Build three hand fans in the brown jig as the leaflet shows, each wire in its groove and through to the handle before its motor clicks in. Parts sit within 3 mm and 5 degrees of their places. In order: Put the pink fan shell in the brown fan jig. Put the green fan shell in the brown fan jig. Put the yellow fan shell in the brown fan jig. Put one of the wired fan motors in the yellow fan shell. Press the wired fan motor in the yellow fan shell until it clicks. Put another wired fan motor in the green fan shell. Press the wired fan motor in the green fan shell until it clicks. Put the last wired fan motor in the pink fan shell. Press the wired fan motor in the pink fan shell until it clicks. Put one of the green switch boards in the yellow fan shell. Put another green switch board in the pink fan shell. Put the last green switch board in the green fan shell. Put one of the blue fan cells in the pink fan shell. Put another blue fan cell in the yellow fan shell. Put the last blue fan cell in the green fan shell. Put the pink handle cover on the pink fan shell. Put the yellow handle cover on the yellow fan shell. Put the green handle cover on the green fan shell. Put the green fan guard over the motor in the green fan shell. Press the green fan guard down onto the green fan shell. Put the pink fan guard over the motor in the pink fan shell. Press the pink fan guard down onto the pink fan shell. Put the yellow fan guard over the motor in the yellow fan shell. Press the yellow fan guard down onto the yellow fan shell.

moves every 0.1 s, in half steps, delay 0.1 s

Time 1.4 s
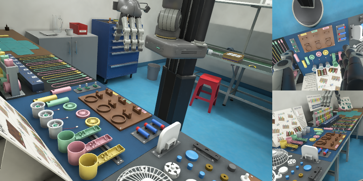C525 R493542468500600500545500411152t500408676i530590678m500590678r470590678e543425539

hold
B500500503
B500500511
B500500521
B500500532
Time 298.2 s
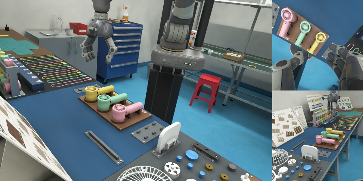C525 R464569483500600500404500526069t500453676i530545678m500545678r470545678e551454477

hold
hold
hold
hold
hold
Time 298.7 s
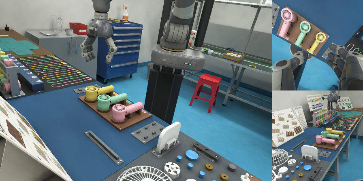C525 R464569483500600500404500526069t500453676i530545678m500545678r470545678e551454477

done
